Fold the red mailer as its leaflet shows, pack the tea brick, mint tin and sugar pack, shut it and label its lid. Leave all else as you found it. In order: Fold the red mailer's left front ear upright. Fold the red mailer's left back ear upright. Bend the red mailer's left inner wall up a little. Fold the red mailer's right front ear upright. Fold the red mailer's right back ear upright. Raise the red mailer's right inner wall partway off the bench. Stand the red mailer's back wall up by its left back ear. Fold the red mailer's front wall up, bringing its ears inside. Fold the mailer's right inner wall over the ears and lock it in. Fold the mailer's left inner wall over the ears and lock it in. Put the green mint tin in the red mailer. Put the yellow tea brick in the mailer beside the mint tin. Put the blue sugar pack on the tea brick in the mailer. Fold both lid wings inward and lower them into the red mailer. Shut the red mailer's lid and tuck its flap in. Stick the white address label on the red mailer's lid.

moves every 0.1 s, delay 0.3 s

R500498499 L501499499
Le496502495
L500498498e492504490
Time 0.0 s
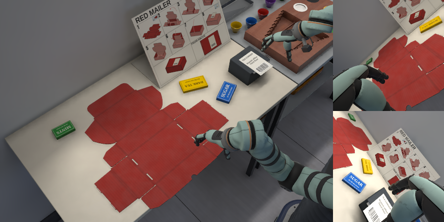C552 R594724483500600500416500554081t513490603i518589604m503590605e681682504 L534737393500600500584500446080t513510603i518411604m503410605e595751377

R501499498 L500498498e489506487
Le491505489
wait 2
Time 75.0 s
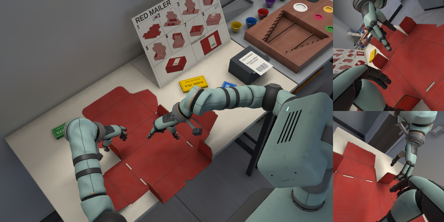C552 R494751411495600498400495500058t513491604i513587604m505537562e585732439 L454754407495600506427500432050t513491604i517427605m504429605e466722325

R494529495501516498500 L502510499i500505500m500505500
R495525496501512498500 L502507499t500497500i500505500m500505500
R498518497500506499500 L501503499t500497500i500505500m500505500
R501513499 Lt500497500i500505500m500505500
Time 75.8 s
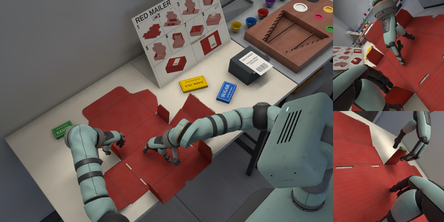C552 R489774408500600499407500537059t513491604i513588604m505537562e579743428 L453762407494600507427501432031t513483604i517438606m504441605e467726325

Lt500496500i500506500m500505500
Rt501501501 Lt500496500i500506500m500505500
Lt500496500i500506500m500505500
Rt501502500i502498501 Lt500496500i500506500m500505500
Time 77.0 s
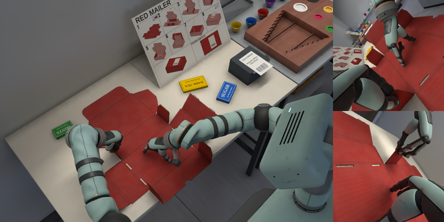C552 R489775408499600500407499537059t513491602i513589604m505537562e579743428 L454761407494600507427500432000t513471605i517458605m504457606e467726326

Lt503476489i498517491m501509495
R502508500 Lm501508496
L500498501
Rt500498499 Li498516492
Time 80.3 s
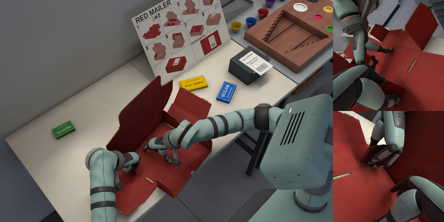C552 R489774408499600500407499538062t516487601i511586604m505537562e579743428 L468773394494600507427501432000t515469604i518459605m502459604e467739308

R511493482502508502500t499513497i499496485
R515496475502512503500t499512493i499496485
R517496471503514503500t500511488i500495490
R518499470503514503500t500510489i500499496
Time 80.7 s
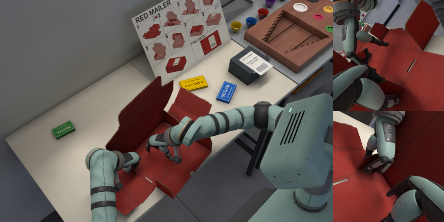C552 R490768406499600500408499540050t513492604i514573607m505537562e578742428 L468773394494600507427501432000t515469604i518459605m502459604e468739308

R518503470503514504500t501508494i500502499
R517509471503514504500t500502501i501496499
R516513472504514503500t500499500i500498500e503525464
R514513476503513503500t500500499i500498500
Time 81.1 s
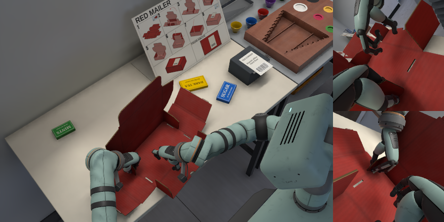C552 R498767395494600505418492557031t513508594i513567592m505537562e577750420 L468773394494600507427501432000t514469604i518459605m502459604e468739308

R511511480502510503500t500508496i500494498m500500498
R506506489501506501500t500500498i500501500m500500501
Rt500501499i500499500m500500501
Ri499503501
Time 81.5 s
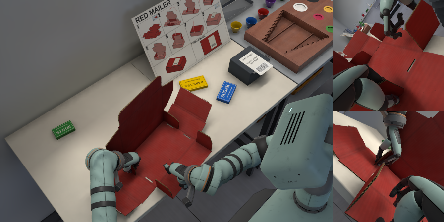C552 R505771383489599511433484572028t513510593i513565591m505537562e579761405 L468773394494600507427501432000t514469604i518459605m502459604e468739308

hold
hold
hold
R499500501
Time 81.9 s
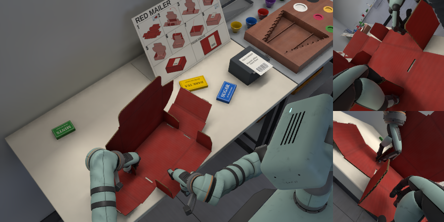C552 R507773380489599513437483576025t513513591i513564591m505537563e580763400 L468773394494600507427501432000t514469604i518459605m502459604e468739308

hold
R499499501
hold
hold
hold
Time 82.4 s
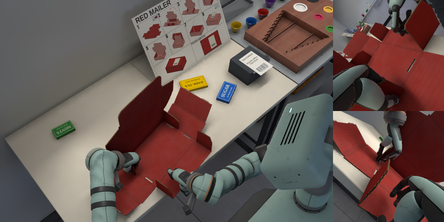C552 R507773380489599513437483575026t513513591i513565591m505537563e580763400 L468773394494600507427501432000t514469604i518459605m502459604e468739308

L499507499e504506501
L499504500
L500501500
L501499500500499500500
L503499501500495500500
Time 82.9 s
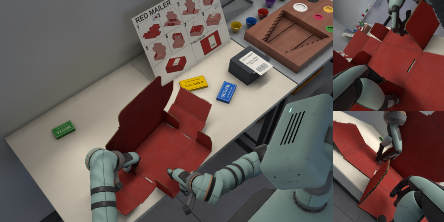C552 R506773380489599513437483575026t513513591i513565591m505537563e580763400 L468773394494600507427501432000t514469604i518459605m502459604e468739308

L504499503500491500500
L504500503500489500500
L504501503500490500500
L503504502500494500500
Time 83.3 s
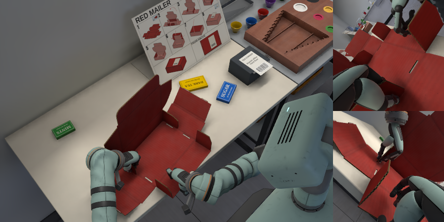C552 R506773381489599512437483575026t513513591i513565591m505537563e580763400 L468773395494600507430501428000t514469604i518459605m502459605e468739307

L501507500
L501508499
R502500500 L500510499
R506500499501500500500 L500510500499502500500
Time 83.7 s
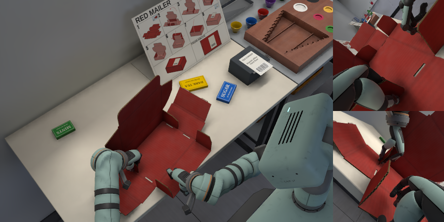C552 R506773380489599513437483575026t513513591i513565591m505537563e580763400 L469773396493600506439501421000t515469604i518459605m502459604e468741306

R509499497 L500510500499504500500
R506499498 L500510499499506500500
R502500500 L500510499499506500500
L500510500499506500500
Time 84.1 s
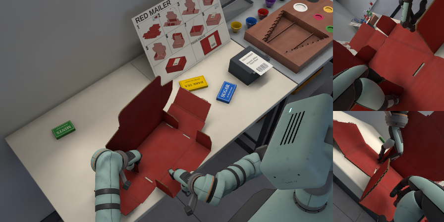C552 R508773380489598514437482575026t513513591i513565591m505537563e581764400 L470773396493600507438501422000t515469604i518459605m502459604e469741306

L500510499499506500500
L500510499499506500500
L500510499499505500500
L500510499499503500500
